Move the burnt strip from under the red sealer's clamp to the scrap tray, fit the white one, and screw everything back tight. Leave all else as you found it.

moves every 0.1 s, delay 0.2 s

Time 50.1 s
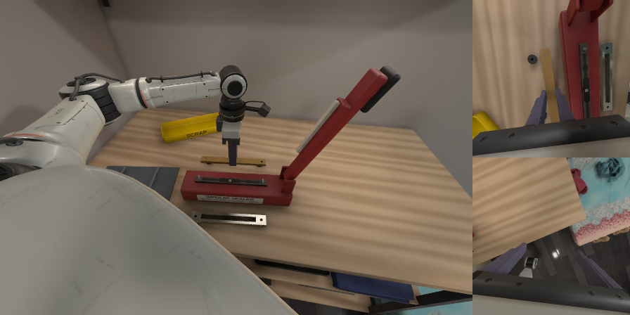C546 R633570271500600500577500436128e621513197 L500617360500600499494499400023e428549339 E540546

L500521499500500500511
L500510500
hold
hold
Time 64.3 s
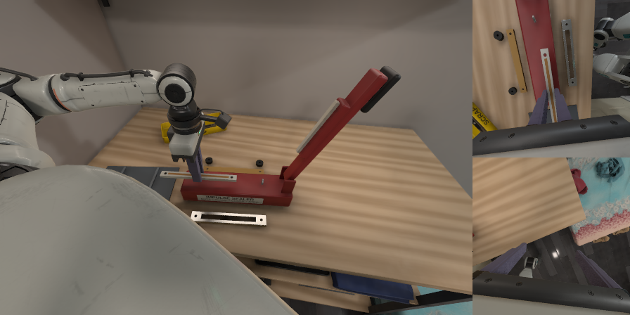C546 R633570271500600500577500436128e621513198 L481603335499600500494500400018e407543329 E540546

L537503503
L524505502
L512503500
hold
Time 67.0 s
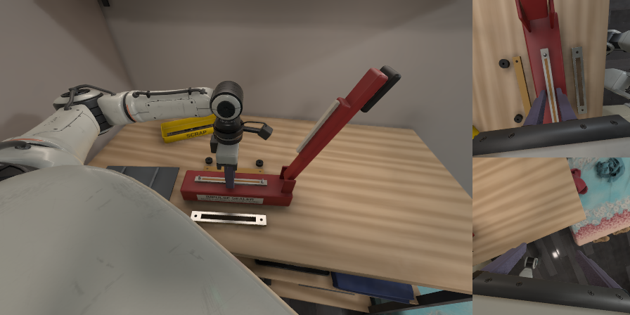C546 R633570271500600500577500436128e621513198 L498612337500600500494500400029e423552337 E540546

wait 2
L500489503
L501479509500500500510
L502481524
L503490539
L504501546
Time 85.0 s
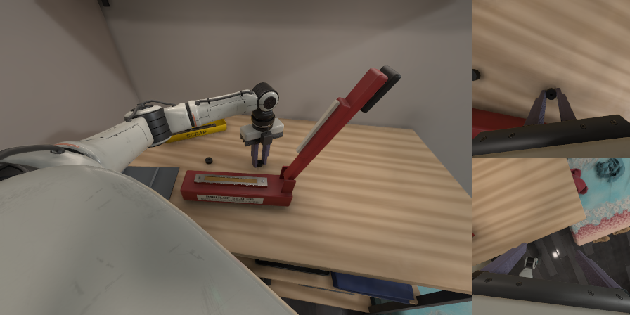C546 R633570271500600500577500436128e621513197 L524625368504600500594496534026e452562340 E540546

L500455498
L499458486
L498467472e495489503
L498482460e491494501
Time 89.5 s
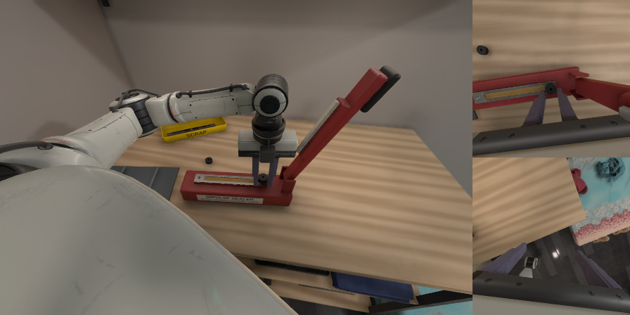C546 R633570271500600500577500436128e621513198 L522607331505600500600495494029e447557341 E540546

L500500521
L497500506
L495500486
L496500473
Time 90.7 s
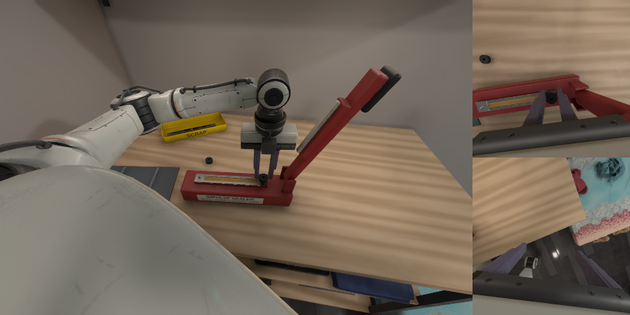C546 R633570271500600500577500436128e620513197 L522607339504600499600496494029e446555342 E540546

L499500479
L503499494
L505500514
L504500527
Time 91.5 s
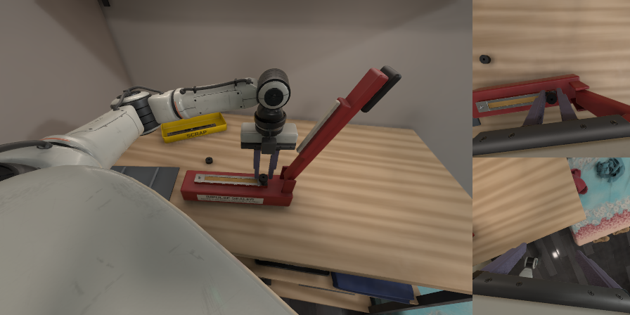C546 R633570271500600500577500436128e621513197 L523607339504600499600496494029e446555342 E540546

L499500478
L503500494
L505500514
L504500527
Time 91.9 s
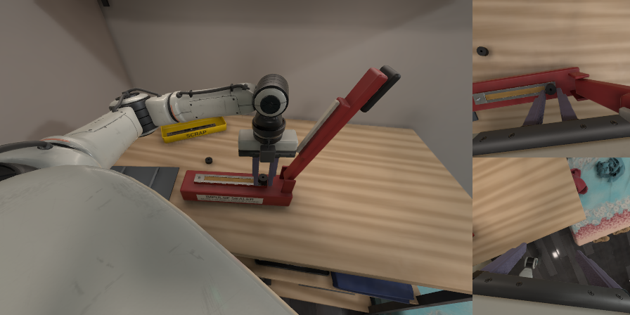C546 R633570271500600500577500436128e621513198 L522607331504600500600496494029e447557342 E540546

L501500521
L497500506
L495500486
L496500474
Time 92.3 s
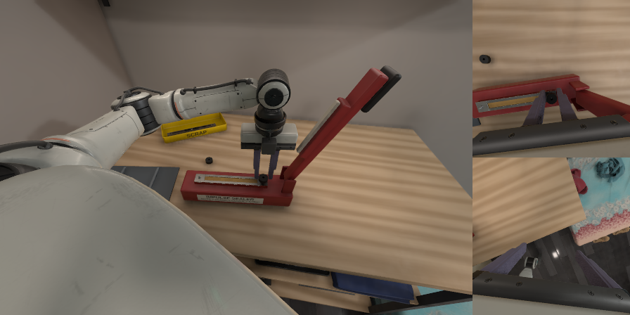C546 R633570271500600500577500436128e621513197 L523607339504600499600496494029e446556341 E540546

L499500479
L503500493
L505500513
L503500527
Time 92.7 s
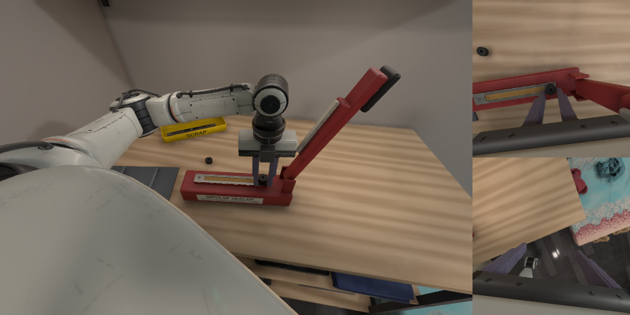C546 R633570271500600500577500436128e621513198 L522607332504600500600496494029e447557341 E540546

L501500522
L497500507
L495500486
L496500473e497499500
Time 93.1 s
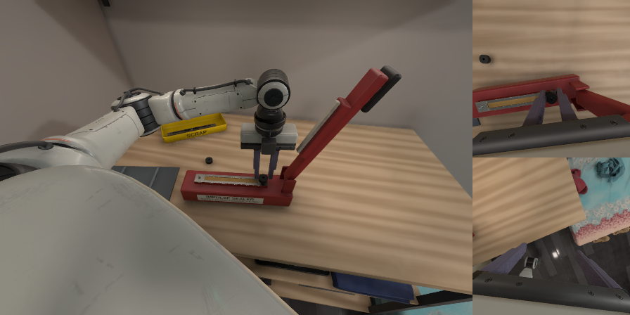C546 R633570271500600500577500436128e621513197 L523607339504600499600496494029e446556341 E540546

L499500478
L503500491
hold
hold
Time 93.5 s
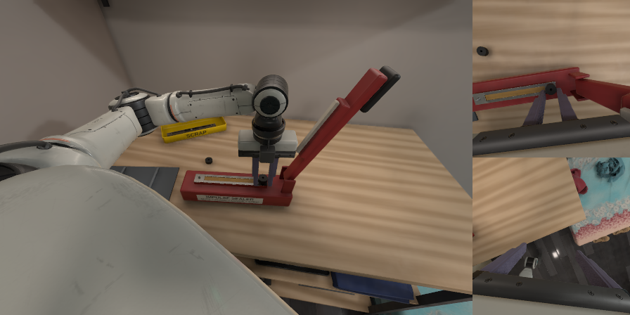C546 R633570271500600500577500436128e621513198 L522607331504600500600496494029e447556342 E540546

L501500500
hold
L501500503
L502500516
L503500528
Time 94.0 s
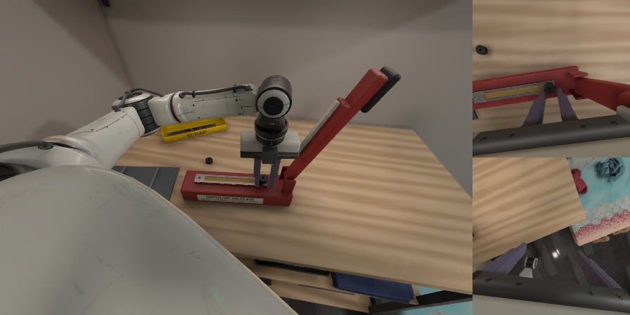C546 R633570271500600500577500436128e621513198 L523607331504600500600496494030e447556342 E540546

L501500522
L497500506
L495500486
L496500473
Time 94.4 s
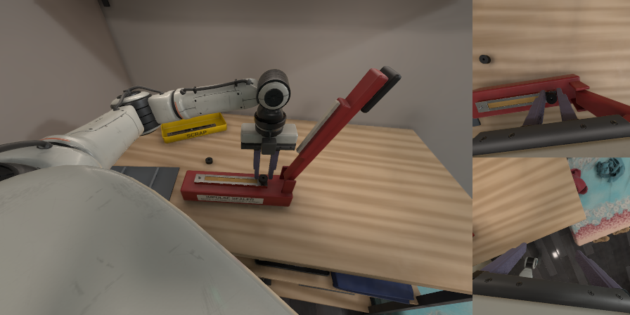C546 R633570271500600500577500436128e621513197 L523607339504600499600496494029e446555342 E540546

L499500478
L503500492
L505500514
L504500527
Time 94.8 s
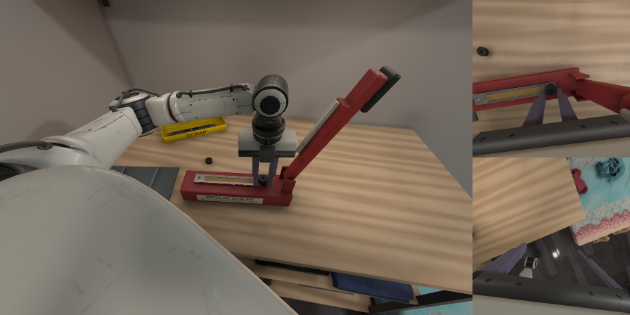C546 R633570271500600500577500436128e621513198 L522607331504600500600496494029e447557341 E540546

L501500522
L497500506
L495500489
L497500479
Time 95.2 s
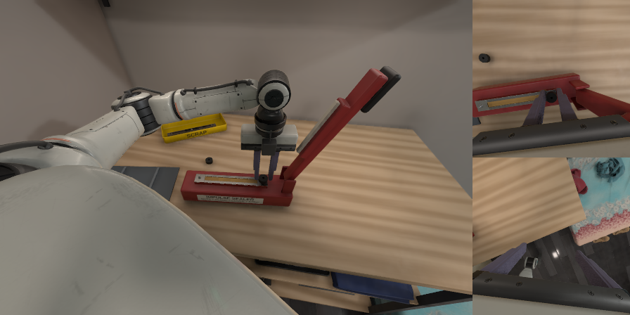C546 R633570271500600500577500436128e621513197 L522607338504600499600496494029e446556341 E540546

L499500483
L503500493
L504500509
L503500520
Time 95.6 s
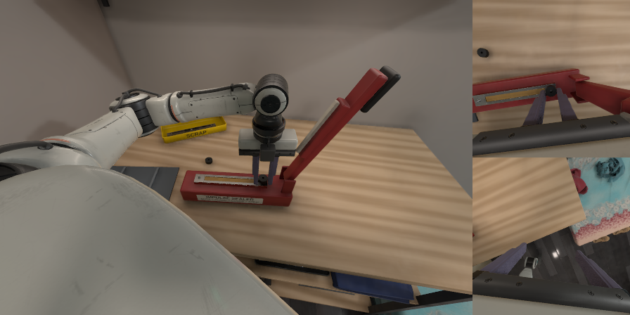C546 R633570271500600500577500436128e621513198 L522607333504600500600496494029e447557341 E540546

L501500518
L497500506
L496500491
L497500480
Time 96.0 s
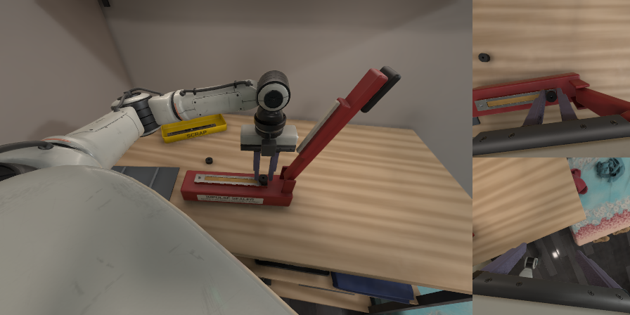C546 R633570271500600500577500436128e621513197 L522607338504600499600496494029e446556341 E540546

L499500482
L503500494
L504501510
L503501520
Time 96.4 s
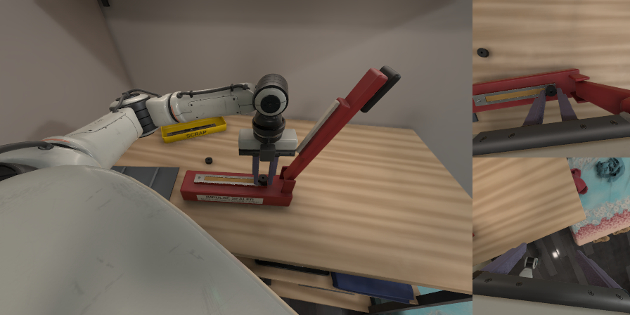C546 R633570271500600500577500436128e621513198 L522607333504600500600496494029e447557341 E540546

L500500517
L497499506
L496500491
L497500480
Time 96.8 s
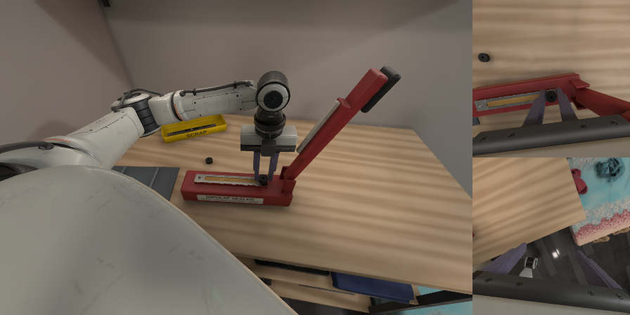C546 R633570271500600500577500436128e621513197 L522608338504600499600496494029e446556341 E540546

L499500483e503500500
L503501493e505498501
L504501509
L503500520
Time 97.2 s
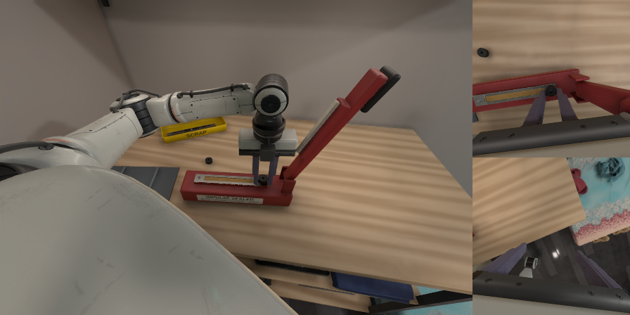C546 R633570271500600500577500436128e621513198 L522608333504600500600496494029e447557341 E540546

L501499517
L497499507
L496500496
L497500490
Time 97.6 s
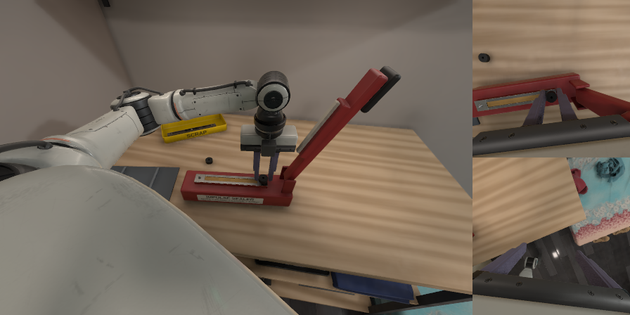C546 R633570271500600500577500436128e621513197 L522608338504600500600496494029e446556342 E540546

L499501491
L500501495
hold
L501500499
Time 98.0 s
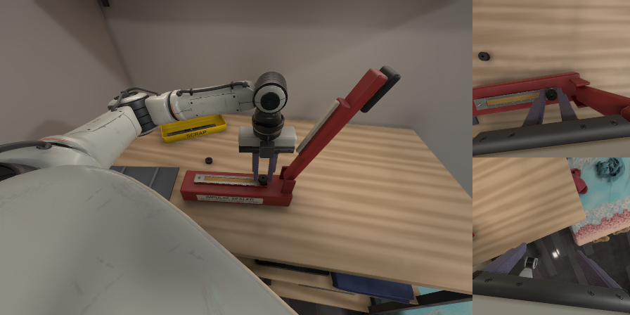C546 R633570271500600500577500436128e621513198 L522608336504600500600496494030e446556341 E540546

L500500500500500500488
L500500500
hold
hold
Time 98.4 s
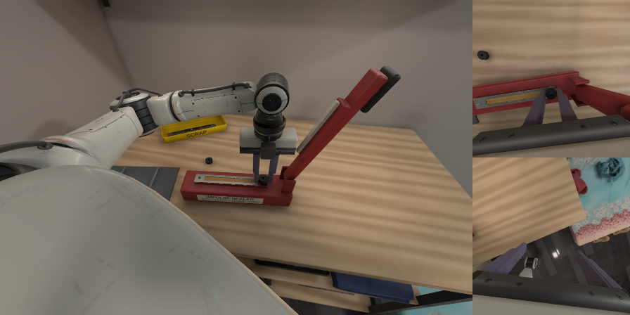C546 R633570271500600500577500436128e621513198 L522608335504600500600496494029e446556341 E540546

hold
hold
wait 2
L500500500500503500500
L500500500501520500500
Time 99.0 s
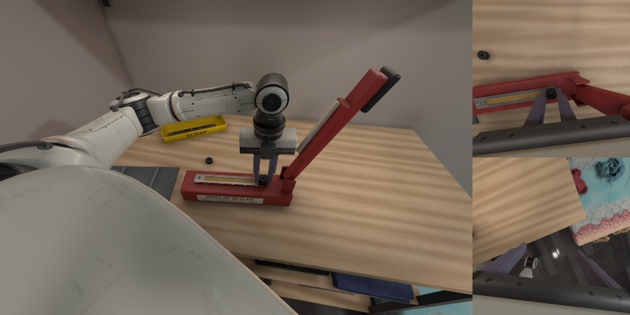C546 R633570271500600500577500436128e621513198 L522608335504600500600496494027e446556341 E540546

L500500500501539500500
L500500500502548500500
L500499500503546500500
L500499500502530500500
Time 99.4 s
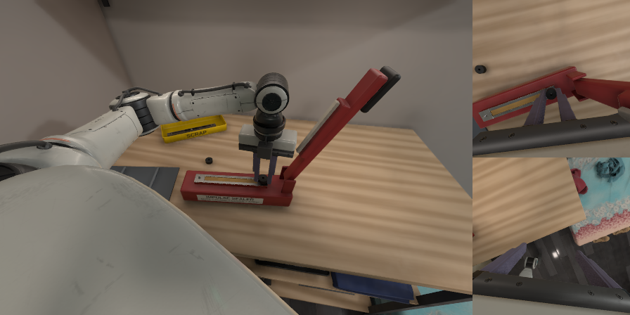C546 R633570271500600500577500436128e621513198 L522608335504600499591496458027e446555342 E540546

hold
L500500500500504499500
hold
hold
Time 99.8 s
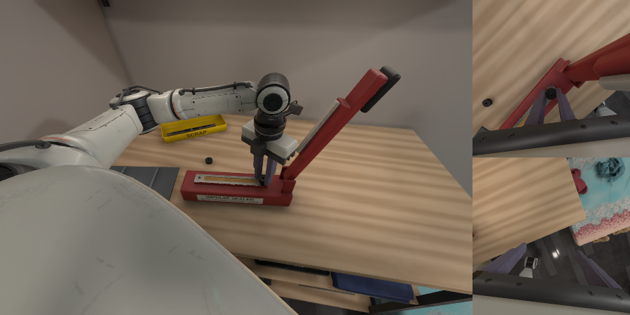C546 R633570271500600500577500436128e621513198 L522608335503600500572498430026e446555342 E540546

L500500500500502499512
hold
hold
hold
hold
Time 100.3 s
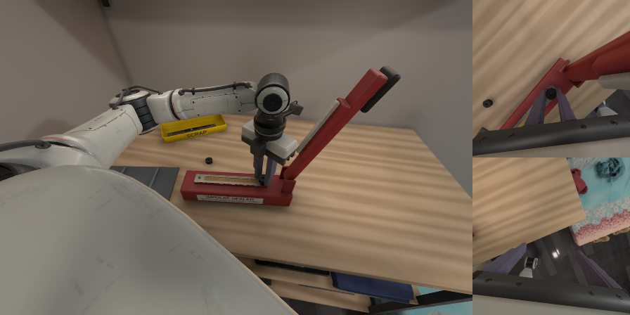C546 R633570271500600500577500436128e621513198 L522608335503600500571498430026e446555342 E540546

hold
hold
hold
L493490505
L484481513500500501504
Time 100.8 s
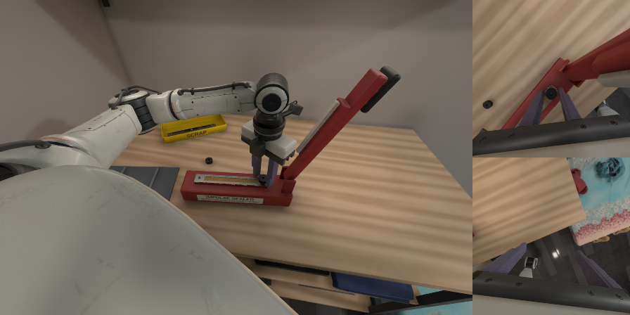C546 R633570271500600500577500436128e621513198 L522608335504600500570497429038e446555342 E540546

L471485523
L460494531e461487495
L456499534500501501500e458488492
L456500535e463489490
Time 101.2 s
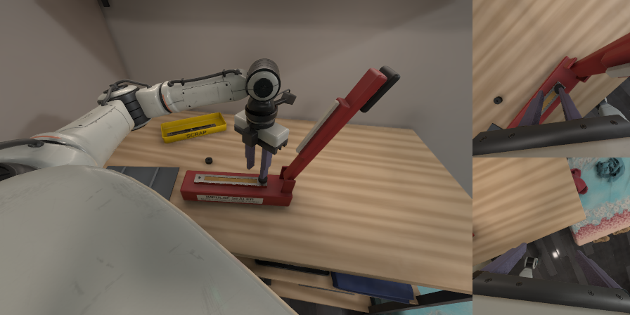C546 R633570271500600500577500436128e620513198 L513602343503600500570498429042e435550341 E540546

L456500534500500502500
L456501534500500502500
L457505534
L459513532500501501500
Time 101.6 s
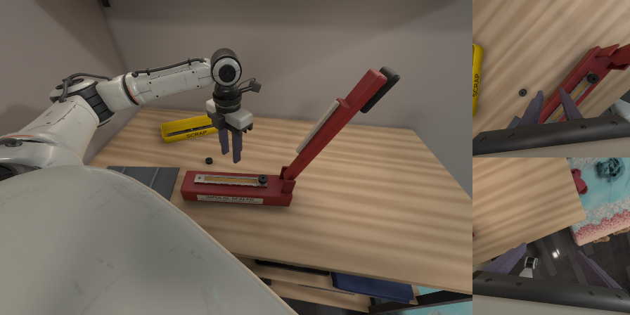C546 R633570271500600500577500436128e621514198 L494602357502600500569499428042e420546336 E540546

L468526525
L479538516501500501500
L490536508
L497526502
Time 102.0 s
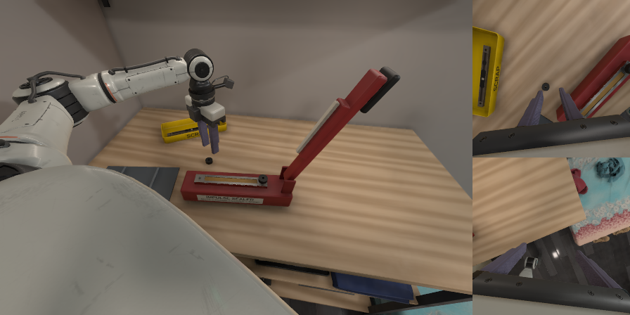C546 R633570271500600500577500436128e621514198 L478611370501600499569499427042e412546332 E540546

L500514500
hold
hold
hold
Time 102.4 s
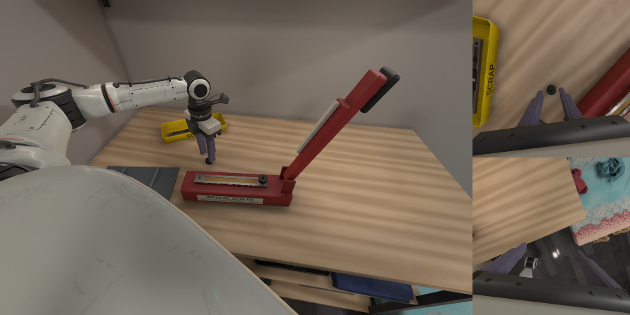C546 R633570271500600500577500436128e621513198 L476620371500600500569500427042e412548331 E540546

hold
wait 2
L500508500
L500515501
L500515500
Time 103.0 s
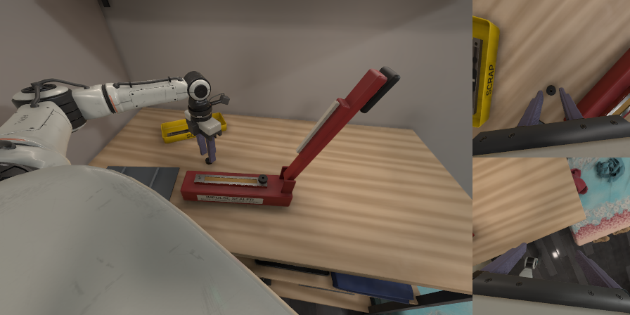C546 R633570271500600500577500436128e621514198 L476621371500600500569500428042e412548332 E540546

L500511500
L500507500
hold
hold
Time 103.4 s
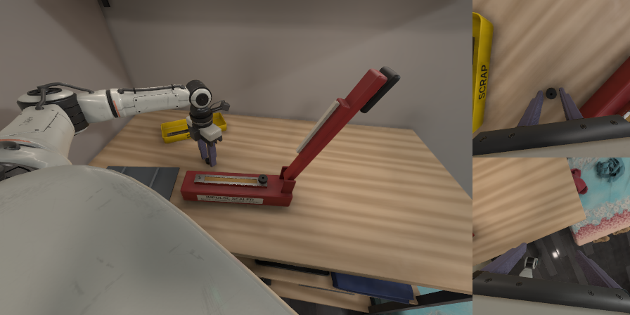C546 R633570271500600500577500436128e621513198 L476627371500600500569500428042e413549332 E540546

L500499500500500501478
hold
L500500500500500500500
hold
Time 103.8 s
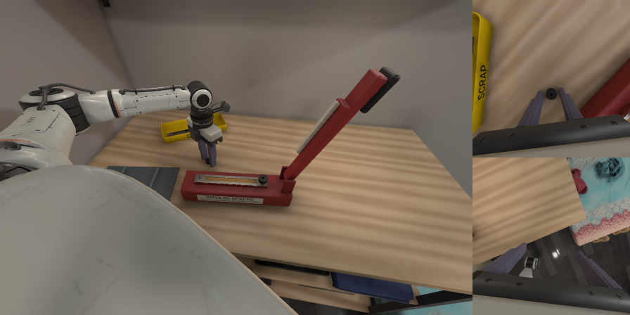C546 R633570271500600500577500436128e621513198 L476627371500600500569500428041e413549332 E540546

hold
hold
L500500500500500500492
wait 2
L500490500
L500478500
L500465499
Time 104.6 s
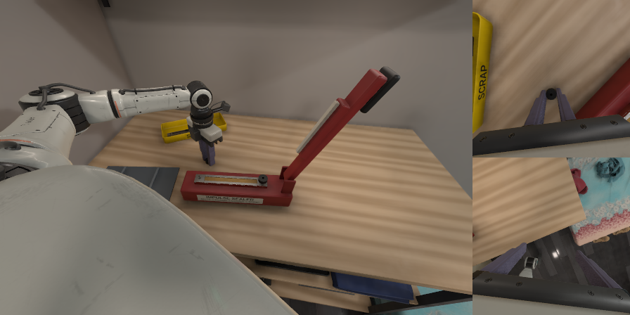C546 R633570271500600500577500436128e621514198 L476626371500600500569500427026e413549332 E540546

L500457495
L499459483
L498468470
L497481459
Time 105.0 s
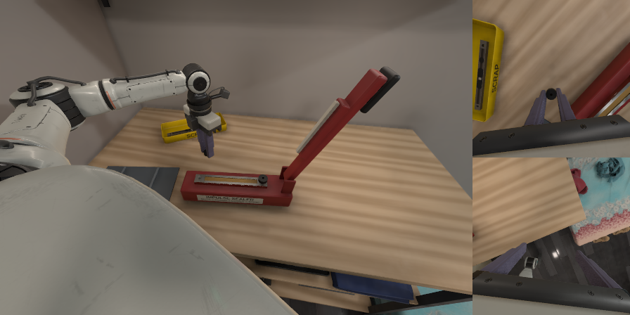C546 R633570271500600500577500436128e621513198 L476610369500600501569500428026e410545331 E540546

L496492453
L496498453
L497500457
L498504467
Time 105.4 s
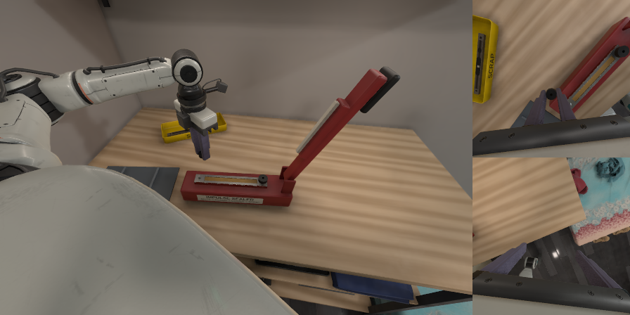C546 R633570271500600500577500436128e621514198 L475603351500600501569501428026e403540326 E540546

L499506478
L500504489
hold
hold
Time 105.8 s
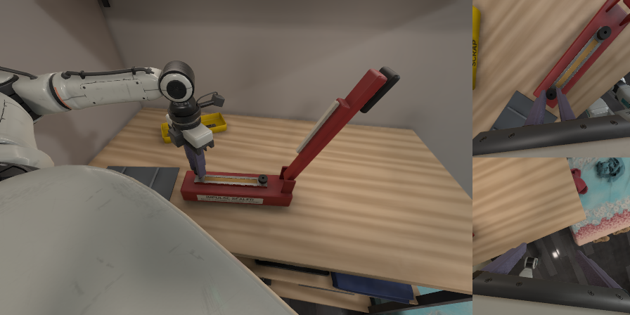C546 R633570271500600500577500436128e621513198 L474604338500600501569501427026e401539324 E540546

hold
L500502501
L500504502
L499505501
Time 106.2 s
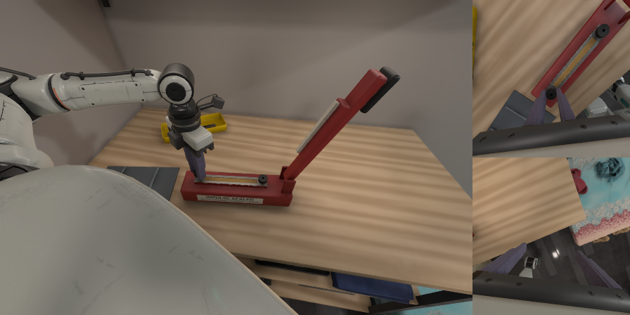C546 R633570271500600500577500436128e621513198 L474605338500600500569500428026e401539324 E540546

L499504499
hold
L500502498
hold
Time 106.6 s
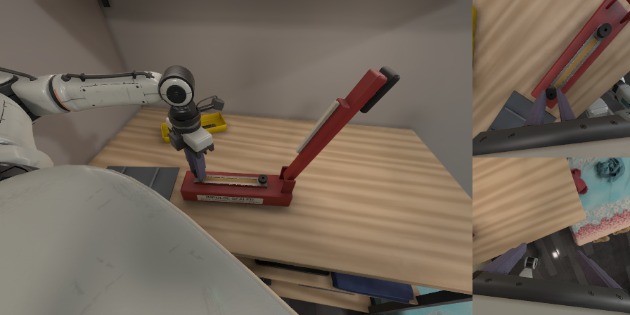C546 R633570271500600500577500436128e621514198 L474606339500600501569500428026e400539324 E540546

L501502500
hold
L500500501
L499501501
